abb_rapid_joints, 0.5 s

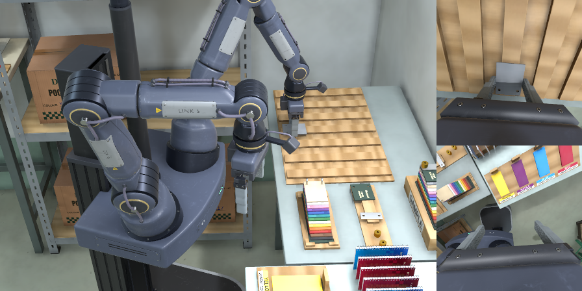R joints -19 0 -4 97 -19 89 17, 358 -226 313, 0 0 -100, 0 -100 0, 110. L joints 25 20 -21 119 -16 29 -10, 297 435 12, 0 0 -100, 34 -94 0, 57. Torso joints 490. Base. Camera 651 -1148 1170, -29 74 -61, 94 34 -4
T_ROB_R: MoveAbsJ [-19.5,-0.2,-3.9,97.3,-19.3,88.6,17.1], vmax, fine, tool0;
T_ROB_R: g_MoveTo 110.0;
T_ROB_L: MoveAbsJ [24.8,20.3,-20.7,118.8,-15.8,28.9,-10.4], vmax, fine, tool0;
T_ROB_L: g_MoveTo 57.2;
Set_torso [490.3];
Set_base [0.0,0.0,0.0];

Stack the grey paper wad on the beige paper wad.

T_ROB_R: MoveAbsJ [-19.5,-0.2,-3.9,97.4,-19.3,88.6,17.1], vmax, fine, tool0;
T_ROB_L: MoveAbsJ [21.0,17.0,-20.4,119.7,-18.1,32.5,-9.8], vmax, fine, tool0;
T_ROB_L: g_MoveTo 46.7;
